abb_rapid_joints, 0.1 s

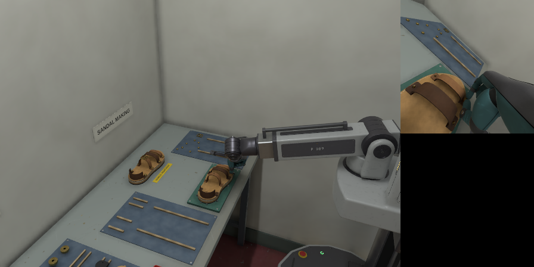R joints -13 79 39 -36 -86 103, 571 10 845, 1 1 -100, 9 -100 -1, 0, tips 18 39 103, 19 57 104, 7 32 73, -8 30 66, -17 31 58. Torso joints 646. Base. Camera 229 1167 1758, 34 -79 -51, -92 -40 0
MoveAbsJ [-13.3,78.9,38.6,-36.3,-85.5,103.3], vmax, fine, tool0;
g_MoveTo 0.0;
Set_thumb [17.7,38.5,103.3];
Set_index [19.0,56.6,104.0];
Set_middle [6.7,32.2,72.6];
Set_ring [-7.8,29.5,65.6];
Set_little [-17.2,31.3,58.3];
Set_torso [645.6];
Set_base [0.0,0.0,0.0];

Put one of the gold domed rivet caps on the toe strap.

MoveAbsJ [-13.3,78.1,40.1,-36.4,-84.9,103.7], vmax, fine, tool0;
g_MoveTo 0.2;
Set_thumb [18.1,42.9,100.7];
Set_index [20.0,52.9,101.4];
Set_middle [6.6,32.3,73.2];
Set_ring [-8.1,29.8,64.2];
Set_little [-16.6,31.4,59.1];
Set_base [-0.1,-0.3,0.0];
